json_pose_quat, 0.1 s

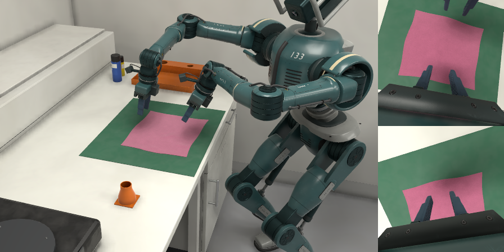R 554 -258 88, 13 -13 -98, -70 -72 1, 42. L 430 -131 94, 33 -31 -89, -69 -72 0, 42. Base. Camera 1016 1086 824, -38 -78 -50, -90 44 1
{"right": {"position": [0.554, -0.258, 0.088], "rotation": [0.037, 0.923, -0.375, 0.083], "gripper": 0.042}, "left": {"position": [0.430, -0.131, 0.094], "rotation": [0.086, 0.903, -0.361, 0.218], "gripper": 0.042}, "base": [0.000, 0.000, 0.000]}

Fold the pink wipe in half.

{"right": {"position": [0.554, -0.257, 0.089], "rotation": [0.036, 0.923, -0.375, 0.083]}, "left": {"position": [0.430, -0.134, 0.092], "rotation": [0.088, 0.899, -0.365, 0.224]}}
